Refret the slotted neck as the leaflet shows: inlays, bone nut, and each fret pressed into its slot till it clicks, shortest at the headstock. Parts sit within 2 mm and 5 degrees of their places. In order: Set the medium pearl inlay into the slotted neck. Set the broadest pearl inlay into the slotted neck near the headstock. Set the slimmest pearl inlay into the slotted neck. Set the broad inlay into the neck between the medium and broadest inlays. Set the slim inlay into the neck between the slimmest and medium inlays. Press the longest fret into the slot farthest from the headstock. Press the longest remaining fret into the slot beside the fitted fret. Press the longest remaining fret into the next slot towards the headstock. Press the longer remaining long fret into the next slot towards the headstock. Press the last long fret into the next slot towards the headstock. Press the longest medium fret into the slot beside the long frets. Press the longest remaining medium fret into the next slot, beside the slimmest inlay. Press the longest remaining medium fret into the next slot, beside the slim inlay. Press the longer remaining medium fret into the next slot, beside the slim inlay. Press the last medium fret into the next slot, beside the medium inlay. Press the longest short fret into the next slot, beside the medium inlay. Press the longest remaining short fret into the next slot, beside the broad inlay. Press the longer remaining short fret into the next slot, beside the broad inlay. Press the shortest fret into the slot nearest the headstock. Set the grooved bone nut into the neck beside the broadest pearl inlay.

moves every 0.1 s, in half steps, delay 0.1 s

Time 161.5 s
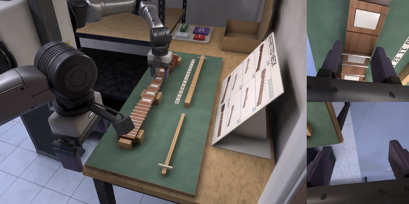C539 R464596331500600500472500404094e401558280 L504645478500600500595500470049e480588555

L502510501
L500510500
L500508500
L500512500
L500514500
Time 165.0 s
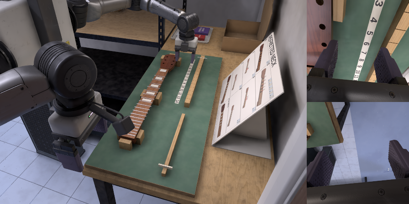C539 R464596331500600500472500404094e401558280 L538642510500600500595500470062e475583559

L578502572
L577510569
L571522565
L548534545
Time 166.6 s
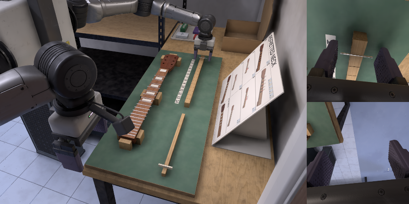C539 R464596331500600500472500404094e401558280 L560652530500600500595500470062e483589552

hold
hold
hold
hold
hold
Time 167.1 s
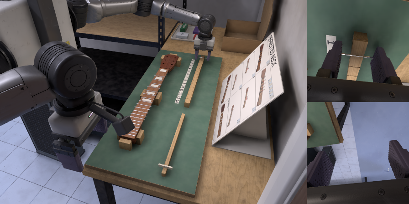C539 R464596331500600500472500404094e401558280 L560652530500600500595500470049e483589552

hold
hold
L498478496
L489456491
L467448473
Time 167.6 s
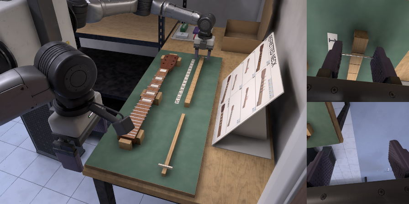C539 R464596331500600500472500404094e401558280 L559647529500600500595500470049e482587553

L443458455
L426476440
L419492433
L415500431
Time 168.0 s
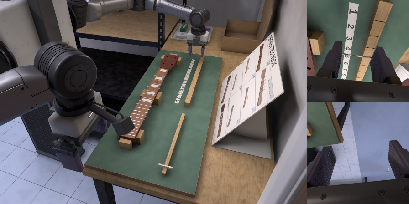C539 R464596331500600500472500404094e401558280 L545641518501600501595499470049e475584559

L417500432e479492516
L417500432e483490513
L418502430
L417502432
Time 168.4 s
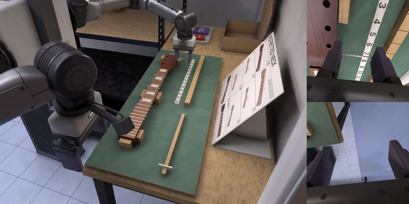C539 R464596331500600500472500404094e401558280 L528641504501600501595499470049e472583562

L417502432
L419504433
L422508435
L443516452
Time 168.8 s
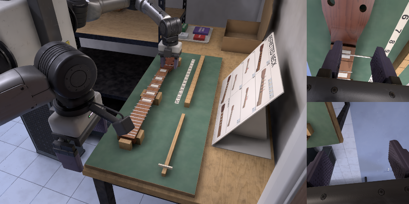C539 R464596331500600500472500404094e401558280 L511642490501600501595500470049e473585561

L465522472
L484516488
hold
L500502500
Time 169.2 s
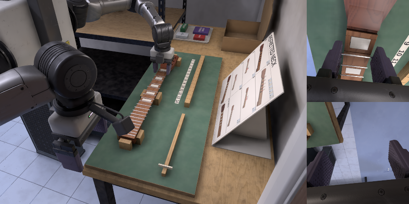C539 R464596331500600500472500404094e401558280 L506645486500600500595500470049e474586560

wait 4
L502500501
hold
hold
hold
L500502500
L500506500
L500510500
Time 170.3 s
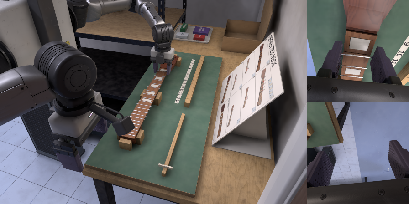C539 R464596331500600500472500404094e401558280 L507646486500600500595500470049e474586560

L500510500
L500510500
L499512502
L499514502
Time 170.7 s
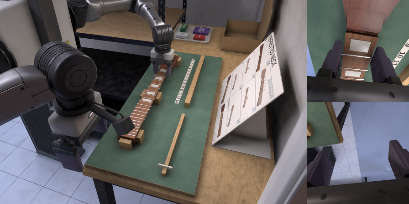C539 R464596331500600500472500404094e401558280 L507647486500600500595500470049e474587560

L499516502
hold
hold
hold
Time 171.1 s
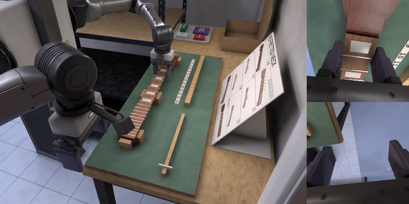C539 R464596331500600500472500404094e401558280 L506647486500600500595500470049e474587560

L500504500
L499496502
L499494502
L502494501
hold
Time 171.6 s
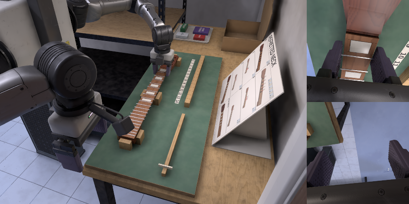C539 R464596331500600500472500404094e401558280 L506647486500600500595500470049e474587560

hold
L502500501
L502502501500500500510
hold
hold
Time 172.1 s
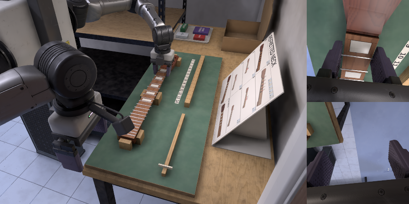C539 R464596331500600500472500404094e401558280 L507647486500600500595500470054e474587560

hold
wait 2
L500492500
L499482495500500500495
L500474469
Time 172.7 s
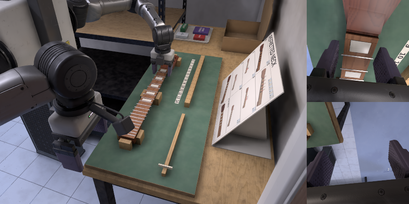C539 R464596331500600500472500404094e401558280 L507646486500600500595500470059e474587560

L499474439e548504463
L500482409e570510441
L500492395
L498500390
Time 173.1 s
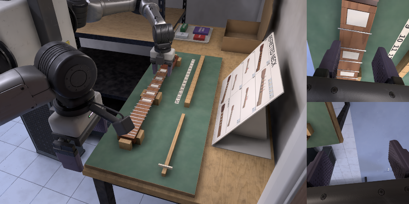C539 R464596331500600500472500404094e401558280 L506642472500600500595500470054e487589548

L499500388
L501500389
L501500389
L499500388
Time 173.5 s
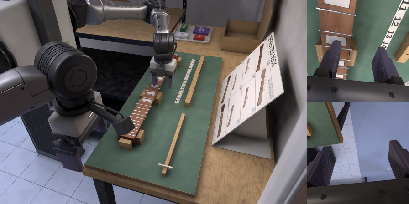C539 R464596331500600500472500404094e401558280 L506642449500600501595500470054e501594527

L498500390e546510392
L498500390
L500500391
L499500388
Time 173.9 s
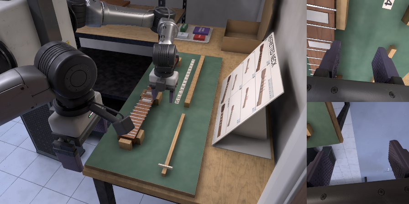C539 R464596331500600500472500404094e401558280 L506642426500600501595500470054e509597504

L499500388
L498500390
L500500391
L500500391
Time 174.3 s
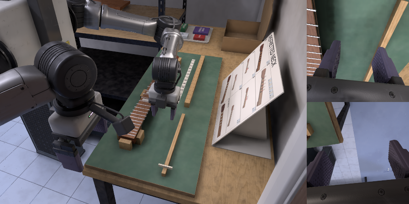C539 R464596331500600500472500404094e401558280 L506642402500600501595501470054e511598481

L500500391e491492394
L500500391
L500502391
L501510393
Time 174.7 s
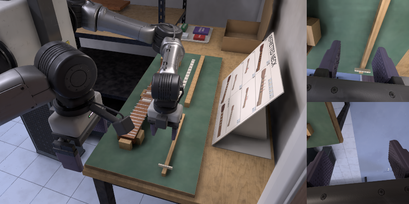C539 R464596331500600500472500404094e401558280 L506642379500600501595501470054e508597458

L501518401
L500532430
L501540463
L503530490
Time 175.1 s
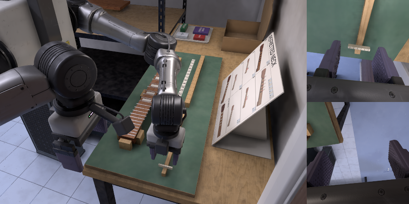C539 R464596331500600500472500404094e401558280 L506646361500600501595501470054e501599442

L503512499
hold
hold
L500506500
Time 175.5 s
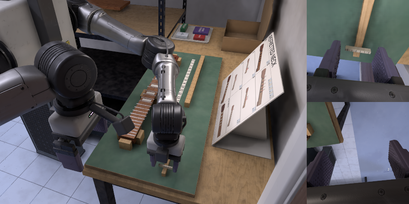C539 R464596331500600500472500404094e401558280 L506649361500600500595500470054e501599442

L502512501
L502512501
L500508500
hold
